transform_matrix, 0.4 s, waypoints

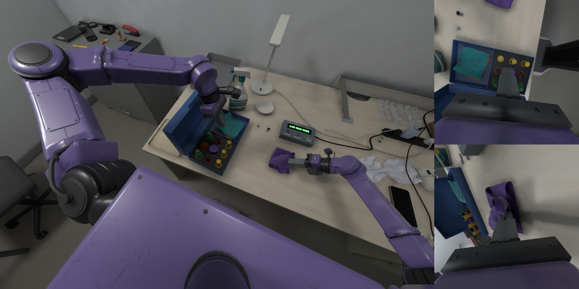R 492 -195 33, 5 75 -66, -5 -66 -75, 3. L 425 154 232, 0 -34 -94, -100 1 0, 0. Base. Head 25 62. Camera 108 27 697, 43 20 -88, 42 -91 0
right matrix: 0.998 -0.047 0.046 0.492 -0.065 -0.660 0.748 -0.195 -0.005 -0.750 -0.662 0.033; gripper: 0.003
left matrix: -0.007 -1.000 -0.003 0.425 -0.940 0.008 -0.341 0.154 0.341 0.000 -0.940 0.232; gripper: 0.000
base: 0.000 0.000 0.000
head: 0.435 1.082

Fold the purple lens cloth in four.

right matrix: 0.998 -0.044 0.048 0.492 -0.065 -0.654 0.754 -0.197 -0.002 -0.756 -0.655 0.032; gripper: 0.000
left matrix: -0.007 -1.000 -0.003 0.426 -0.940 0.008 -0.341 0.154 0.341 0.001 -0.940 0.231
